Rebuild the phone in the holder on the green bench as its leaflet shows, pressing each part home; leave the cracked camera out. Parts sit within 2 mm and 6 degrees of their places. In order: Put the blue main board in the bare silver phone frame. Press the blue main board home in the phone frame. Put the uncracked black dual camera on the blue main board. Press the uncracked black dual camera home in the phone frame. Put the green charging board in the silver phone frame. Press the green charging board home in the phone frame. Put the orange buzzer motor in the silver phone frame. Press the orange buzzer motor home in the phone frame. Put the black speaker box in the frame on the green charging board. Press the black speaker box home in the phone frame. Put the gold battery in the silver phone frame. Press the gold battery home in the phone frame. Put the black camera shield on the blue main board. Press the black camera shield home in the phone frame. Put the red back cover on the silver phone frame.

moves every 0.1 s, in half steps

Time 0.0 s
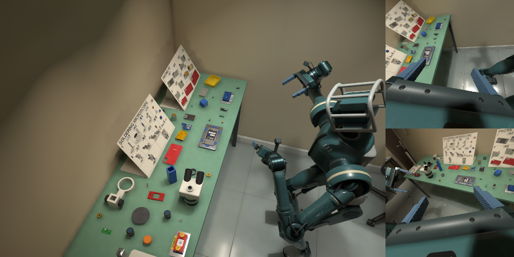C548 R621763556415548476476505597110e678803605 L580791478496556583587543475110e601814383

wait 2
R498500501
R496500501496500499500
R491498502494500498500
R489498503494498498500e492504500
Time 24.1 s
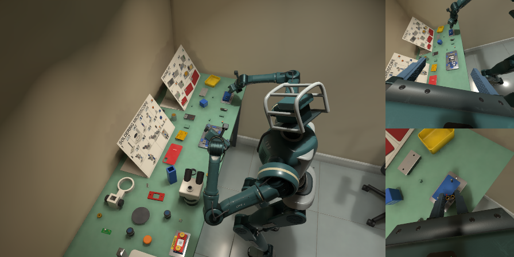C548 R561844652474583549588500548024e643780603 L522771488510552585576551460110e514803397

R451496404500476500500
R450498402500478500500
R450500402500478500500
R450500402500478500500
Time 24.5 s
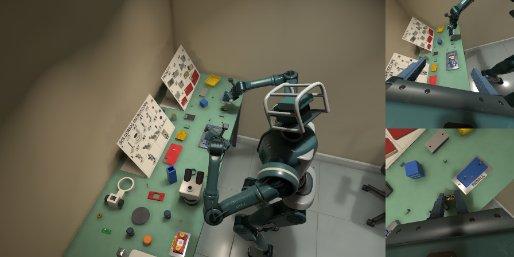C548 R548844628465583542576499564024e640782604 L522771488510552585576551460110e514803397

R452500402500478500500
R452502402498478501500
R450502402498478501500e450518508
R450502402500480500500
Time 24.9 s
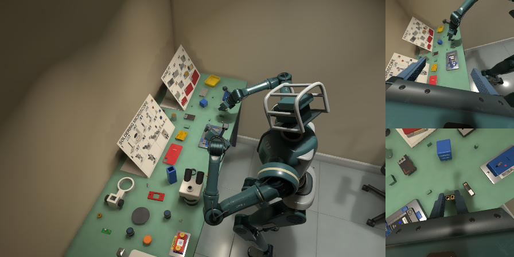C548 R539844609459584536566500575024e631786606 L522771488510552585576551460110e514803397

R450502402500480500500
R452508402500480500500
R452508402500480500500
R453508400500480500500
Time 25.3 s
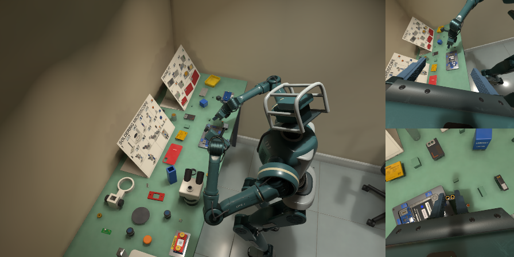C548 R527845587454584530554500584024e615792605 L522771488510552585576551460110e514803397

R452510402500480500500
R452514402499482502500
R453518405498482501500e421526472
R457520412500484500500e426522469
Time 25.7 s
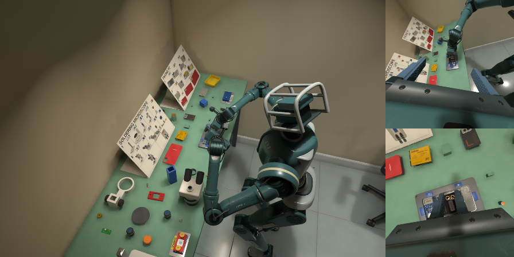C548 R515849563450584522539500592024e597799601 L522771488510552585576551460110e514803397

R462522424500488500500e434524468
R473524442500492500500e452522473
R482520461
R493512483
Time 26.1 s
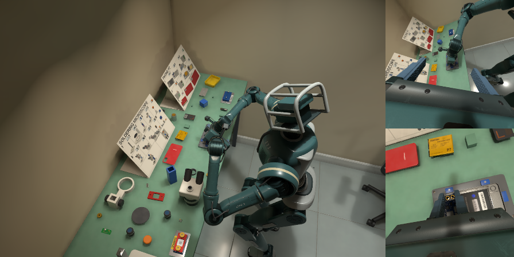C548 R508853550448584519533499594024e586804594 L522771488510552585576551460110e514803397

R499504496
R500500500
hold
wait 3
R501506498
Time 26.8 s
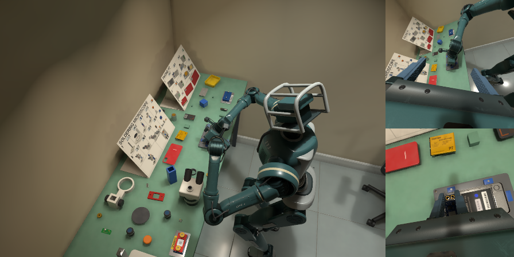C548 R508854549448584519533499594024e585804594 L522771488510552585576551460110e514803397

R499510498500498500500
R499512498
R500510500
R500506500
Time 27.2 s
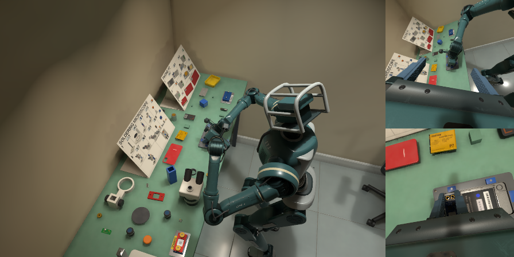C548 R508856549448584518532499595024e586805594 L522771488510552585576551460110e514803397

hold
hold
R500500500500500500514
R500500500500500500505
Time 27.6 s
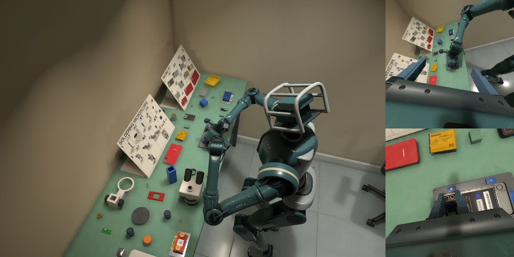C548 R508856549448584518532499595031e586805594 L522771488510552585576551460110e514803397

hold
R501500498
hold
hold
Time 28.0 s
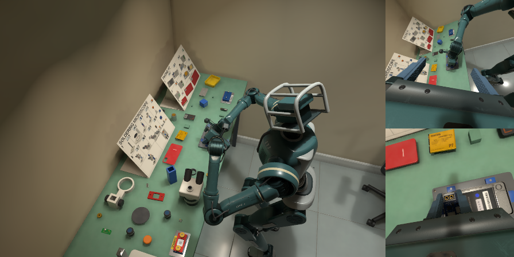C548 R508856549448584518532499595029e586805594 L522771488510552585576551460110e514803397

hold
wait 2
R500494500
R500490500
R500492500
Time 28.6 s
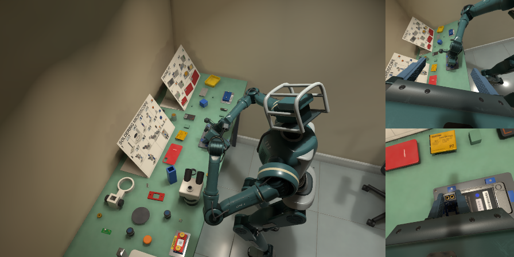C548 R508855549448584518532499595029e586805594 L522771488510552585576551460110e514803397

hold
hold
R500500500500500500479
hold
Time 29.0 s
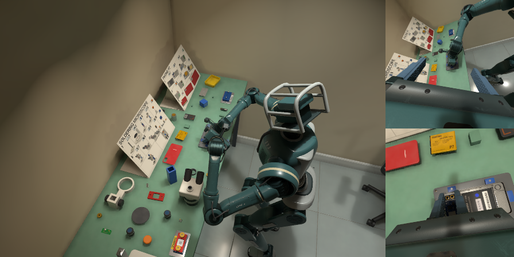C548 R508855549448584518532499595020e586805594 L522771488510552585576551460110e514803397

hold
hold
hold
R498502501
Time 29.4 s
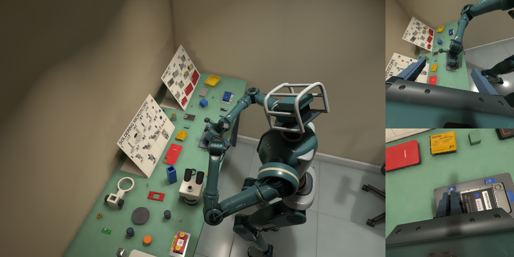C548 R508855549448584518532499595006e586805594 L522771488510552585576551460110e514803397

R496504501
R496506499
R498508499
hold
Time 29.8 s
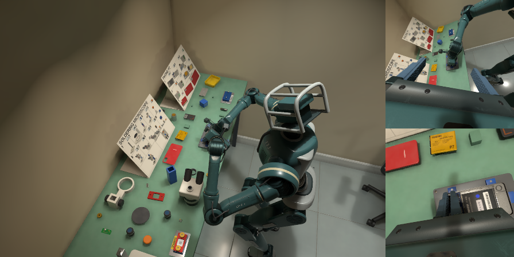C548 R508856549448583518532499595006e585805594 L522771487510552585576551460110e514803397

hold
R491492495499500498500
R480474490497498495537
R461458484498496493500
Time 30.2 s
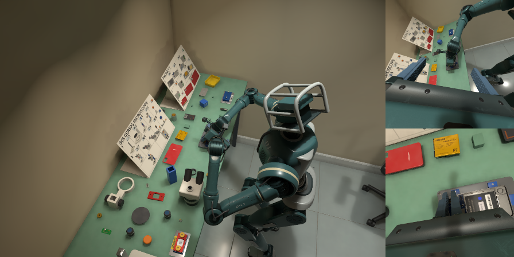C548 R504852547450585517532500595012e583804593 L522771488510552585576551460110e514803397

R448454478497494491500
R435452472496492486500
R428452470496490484500
R424454469494490486500
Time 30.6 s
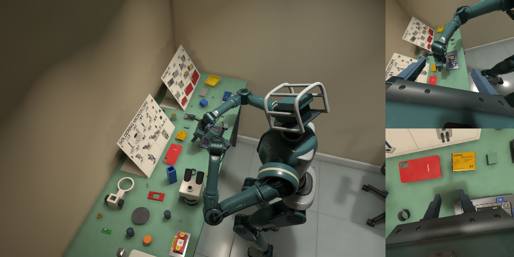C548 R489841541458590511526500597043e570799585 L522771488510552585576551460110e514803397

R424456469494490486500
R424458467496490484500
R424460467496490484500
R429464473496492486500
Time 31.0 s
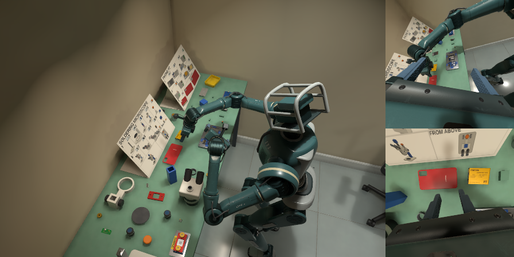C548 R472832535469595505519501598043e555792569 L522771487510552585576551460110e514803397

R438470475495492488500
R455478482496494493500
R468486488499496496500
R483494495
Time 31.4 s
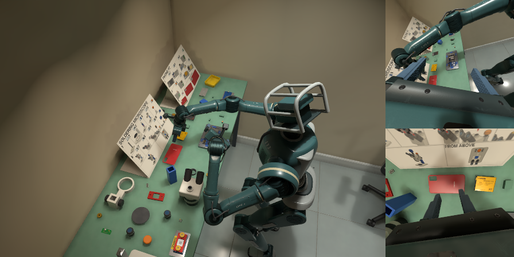C548 R463828531475597502515502599043e547785554 L522771488510552585576551460110e514803397

R494498498500500500500
hold
hold
hold
B500501500
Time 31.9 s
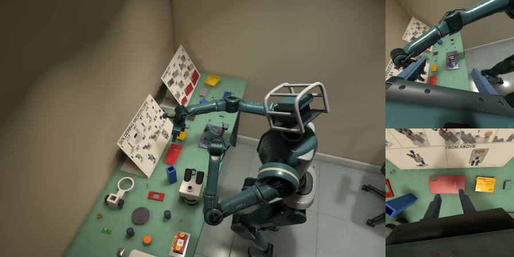C548 R462827531475597502515502599043e547785553 L522771487510552585576551460110e514803397

B501504500
B502507500
B502509500
B503512500
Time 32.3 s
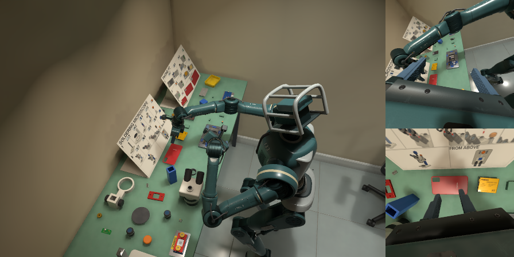C548 R461828529475597502515502599043e545785551 L521771485510552585576551460110e513803395

B504515500
B505517500
B506519500
B506522500
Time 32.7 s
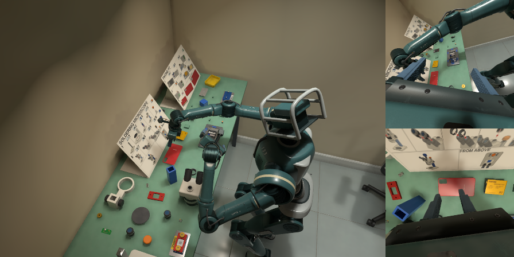C548 R456827522475597502515502599043e541785544 L516771478510552585576551460110e508803388

B506524500
B507526500
B508528500
B509530500
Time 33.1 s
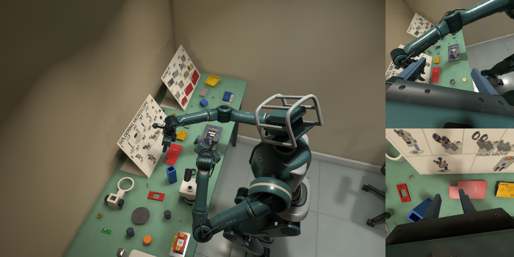C548 R449828511475597502515502599043e534785534 L509771468510552585576551460110e502803378

B509532500
B509533500
B510535500
B510536500
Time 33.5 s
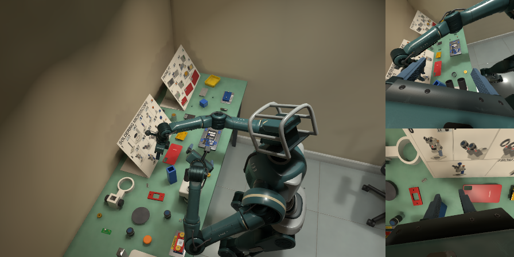C548 R440827498475597502515502599043e526785522 L500771454510552585576551460110e493803366

B510537500
B510537500
B511538500
B511539500
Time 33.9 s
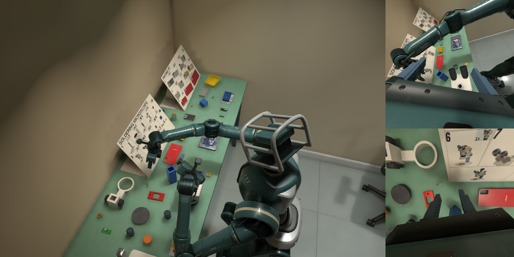C548 R432827486475597502515502599043e516785507 L492771442510552585576551460110e483803351

B511539500
B511539500
B511539500
B511538500
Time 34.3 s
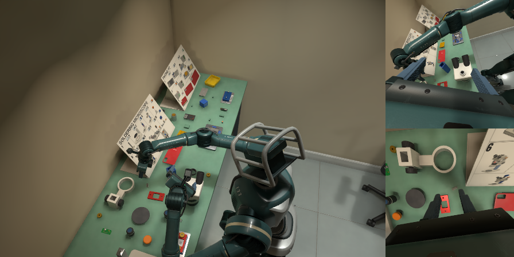C548 R422827470475597502515502599043e506785492 L482771427510552585576551460110e473803336

B511538500
B510537500
B510537500
B510536500
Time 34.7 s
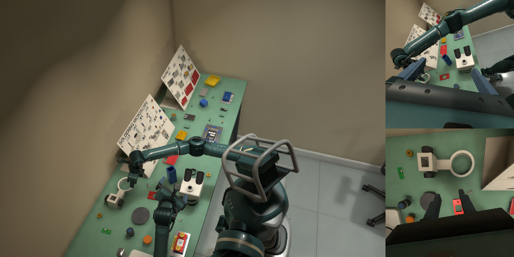C548 R411827454475597502515502599043e496785478 L471771410510552585576551460110e464803322

B510534500
B509532500
B509531500
B508530500
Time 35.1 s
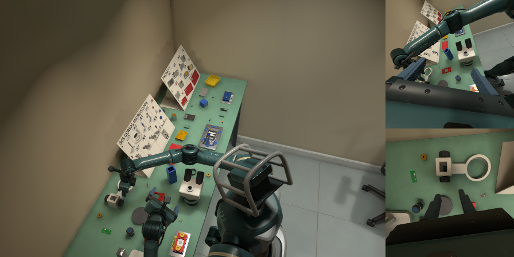C548 R404827443475597502515502599043e488785465 L463771400510552585576551460110e455803309

B508528500
B507526500
B507523500
B506521500
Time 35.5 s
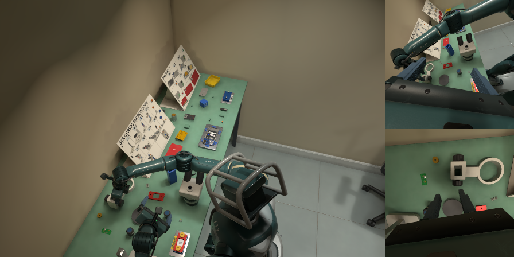C548 R396827432475597502515502599043e481785455 L456771388510552585576551460110e448803299

B505519500
B504516500
B504514500
B503511500
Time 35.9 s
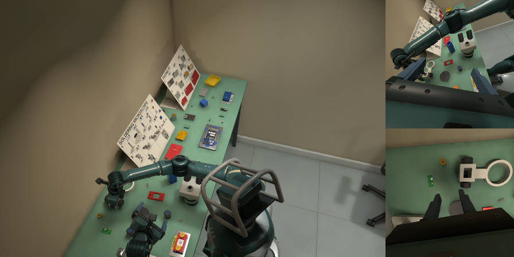C548 R392827426475597502515502599043e477785448 L452771382510552585576551460110e444803292

B503509500
B502506500
B501503500
hold
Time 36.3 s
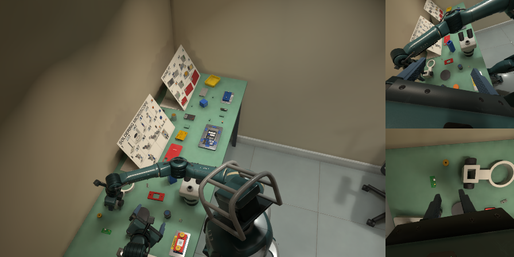C548 R391828424475597502515502599043e475785446 L451771380510552585576551460110e442803290

hold
hold
hold
R493514489501502504500
R483530478503504509500
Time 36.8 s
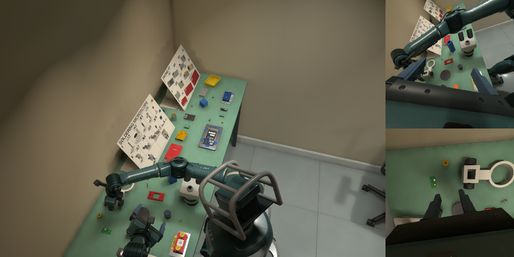C548 R390829424473596502516502599043e475785446 L451771381510552585576551460110e443803290

R474546467504506514500
R466556461505510518500
R463566456506512523500
R462570453506512523500
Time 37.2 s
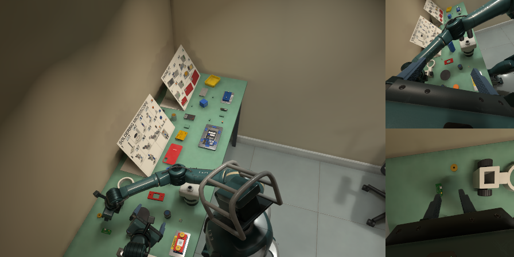C548 R383841415461592508522500598043e474792439 L451771381510552585576551460110e442803290

R466568461506510523500
R474562469504508520500
R483550480504506514500
R489536488503504509500
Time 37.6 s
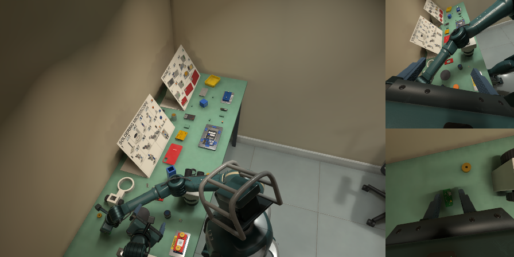C548 R377854408450585514527500596043e473798429 L451771381510552585576551460110e442803290

R493518494
R499506498499502502500
hold
hold
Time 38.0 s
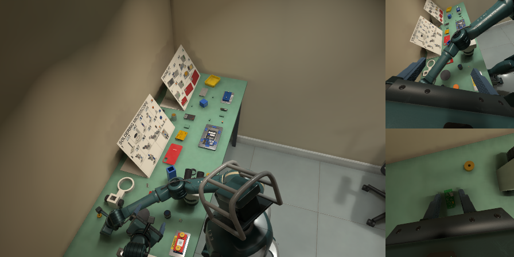C548 R377856408448584516529500596043e474800427 L451771381510552585576551460110e442803290

R501506496
R502512492
R502516492
R501516496
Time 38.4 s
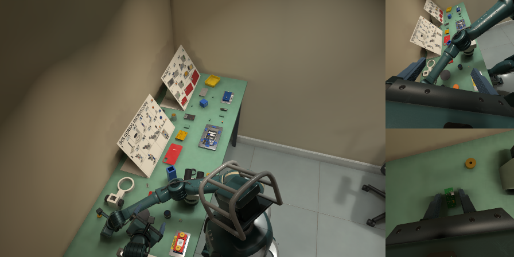C548 R377859407448584516529500596043e474801426 L451771381510552585576551460110e443803290

R501516498
R500516500
hold
hold
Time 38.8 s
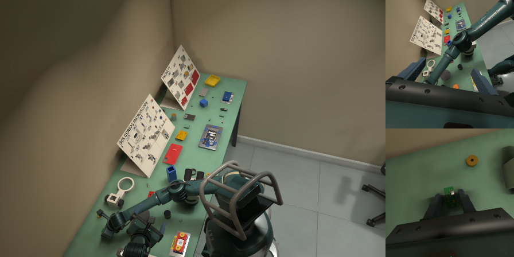C548 R377861406448584516529500596043e474801424 L451771381510552585576551460110e443803290

hold
R500504500
R500502500498500499473
hold
R500500500
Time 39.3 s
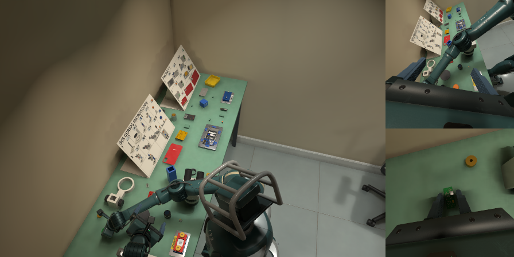C548 R377861407448584516529500596031e474801425 L451771381510552585576551460110e442803290

hold
hold
hold
R500498500500500500493
R500484500500500500504
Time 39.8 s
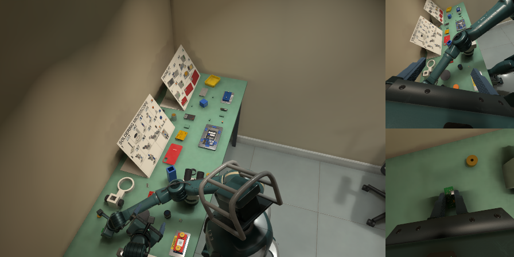C548 R377860406448584515529500596022e474801425 L451771381510552585576551460110e443803290

R500470500
R500466500
R500470500
R500482500
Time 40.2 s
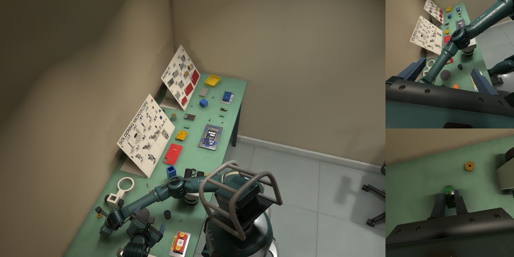C548 R377853406448584515529500596022e473798428 L451771381510552585576551460110e443803290

hold
R500500500
hold
R499498502
R501482502
R503460505
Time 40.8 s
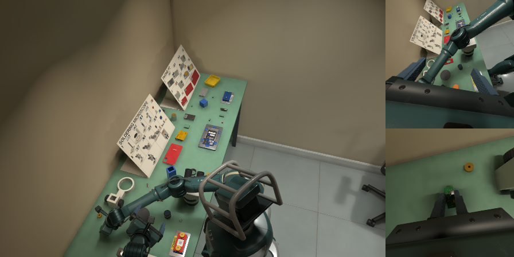C548 R377853407448584515529500596022e473797429 L451771381510552585576551460110e443803290

R509440511
R515428519
R524422530501500498500
R534424541
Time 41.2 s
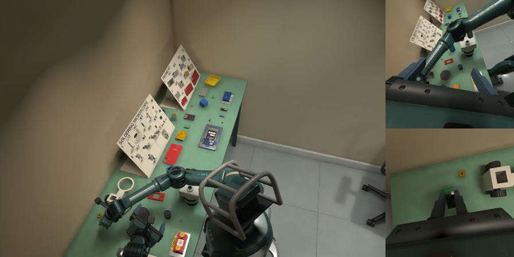C548 R380839410448584515529500596022e474791439 L451771381510552585576551460110e443803290

R543434552499502498500
R550446563499504496500
R554458570499504496500
R558470572499502496500
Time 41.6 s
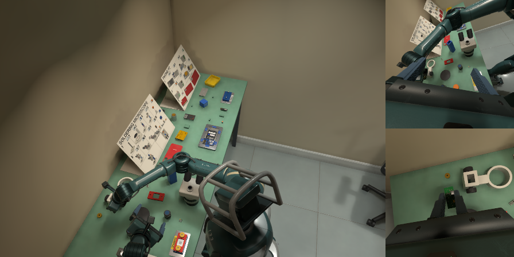C548 R392824423450585516531500595022e480786457 L451771381510552585576551460110e443803290

R561482575499502496500
R561490577499504496500
R556498571499504496500
R549504560499502496500
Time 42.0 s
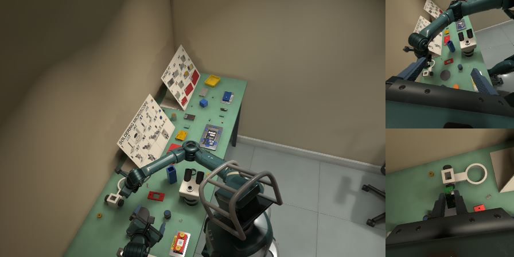C548 R404821438452586516533500594022e490786473 L451771381510552585576551460110e443803290

R537506544499502496500
R526504531
R514502517
hold
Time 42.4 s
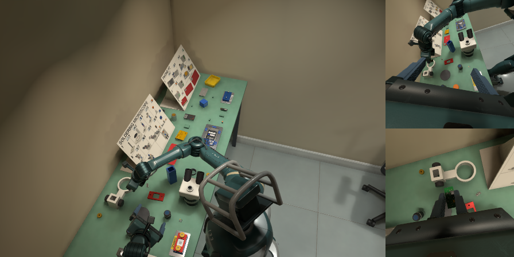C548 R411822446454587516534500594022e496786479 L451771381510552585576551460110e443803290

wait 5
R498500499
hold
hold
hold
B500499500
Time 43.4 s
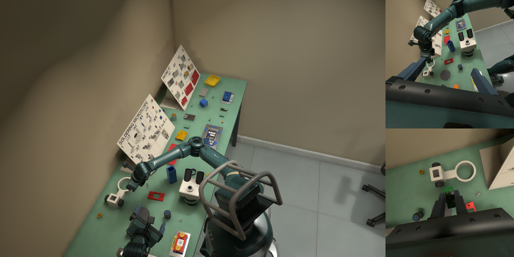C548 R411822446454587516534500594022e496786479 L451771381510552585576551460110e443803290

B498496500
B496491500
B495487500
B493482500
